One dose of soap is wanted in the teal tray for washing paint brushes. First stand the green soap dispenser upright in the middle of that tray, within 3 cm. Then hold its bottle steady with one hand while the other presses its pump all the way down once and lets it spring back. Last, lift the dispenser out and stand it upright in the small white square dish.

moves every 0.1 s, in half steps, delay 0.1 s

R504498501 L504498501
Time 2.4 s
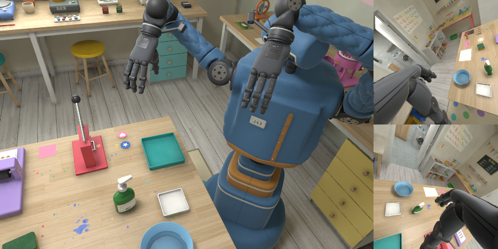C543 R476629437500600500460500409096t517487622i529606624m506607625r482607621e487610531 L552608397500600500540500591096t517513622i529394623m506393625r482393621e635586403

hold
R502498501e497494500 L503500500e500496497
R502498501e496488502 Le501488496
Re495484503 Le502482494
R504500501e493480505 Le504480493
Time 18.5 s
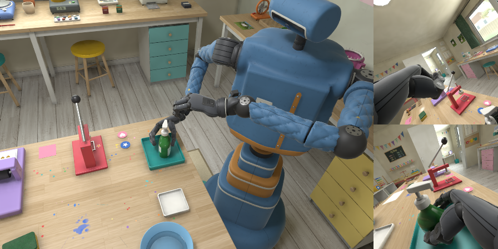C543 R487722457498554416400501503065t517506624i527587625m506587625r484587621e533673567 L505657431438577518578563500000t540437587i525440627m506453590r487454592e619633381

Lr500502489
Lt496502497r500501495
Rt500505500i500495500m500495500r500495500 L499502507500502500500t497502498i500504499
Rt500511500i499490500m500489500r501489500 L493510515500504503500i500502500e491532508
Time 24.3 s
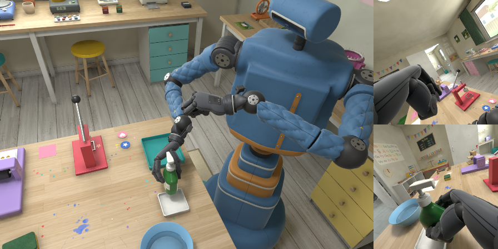C543 R498712401530554422406501465043t517516624i526575625m506575625r485574621e495687526 L509651424440579515580560505000t524456580i524452624m506456575r487460567e623641379

R519498453498490499500e492510451
R512496476
hold
hold
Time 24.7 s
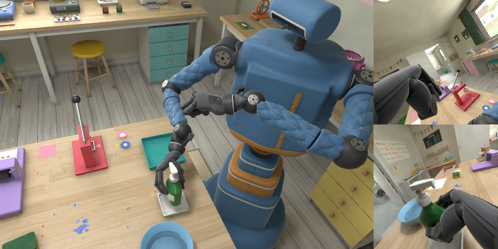C543 R501712392535554423409501459043t517516624i526575625m506575625r485574621e494690516 L509650424440579515580560505000t524456580i524452624m506456575r487460567e623641379

hold
hold
hold
R503498503
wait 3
R502508501
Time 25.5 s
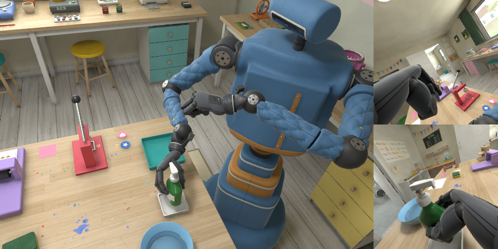C543 R501712392535554423409502459043t517516624i526575625m506575625r485574621e494690516 L509650424440579515580560505000t524456580i524452624m506456575r487460567e623641379

R502520501500498503500
R502528501
R500528503497500503500
R500528503
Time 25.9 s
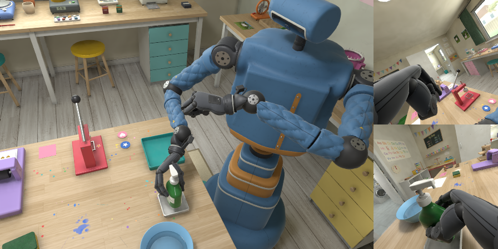C543 R501717392535554424409500459043t517516624i526575625m506575625r485574621e496692516 L509650424440579515580560505000t524456580i524452624m506456575r487460567e623641379

R502522501499500502500
R502510501
hold
hold
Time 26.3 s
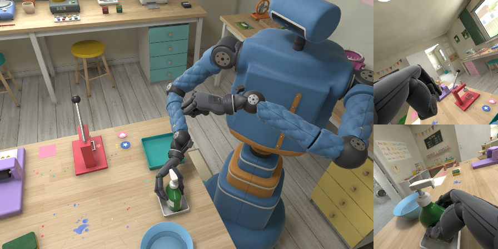C543 R501722392534553423409499459043t517516624i526575625m506575625r485574620e499694517 L509650424440579515580560505000t524456580i524452624m506456575r487460567e623641379

hold
R502500501t501520496i499489498m500494498r500497500
Rt499500500i500499500m500499500r500500501
Rt500499500i500501500m500501500r500501500
Rt500499500i500502500m500502500r500502500
Rt500499500i500502500m500503500r500503499
